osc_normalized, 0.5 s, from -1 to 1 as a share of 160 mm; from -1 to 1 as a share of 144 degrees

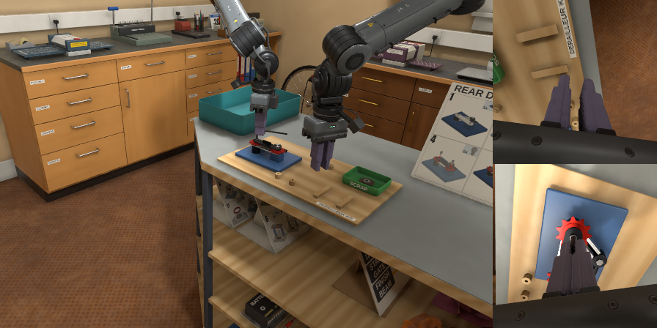R 376 -30 959, 0 0 -100, -91 -41 0, 4. L 480 240 981, 0 0 -100, 91 -42 0, 16. Base. Camera 1254 641 1409, -69 -56 -46, -65 76 4

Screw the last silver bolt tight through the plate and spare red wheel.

[0.017, 0.007, 0.000, 0.001, 0.001, -0.123, 1.00, 0.000, 0.000, 0.000, 0.000, 0.000, 0.000, 0.67, 0.000, 0.000, 0.000]
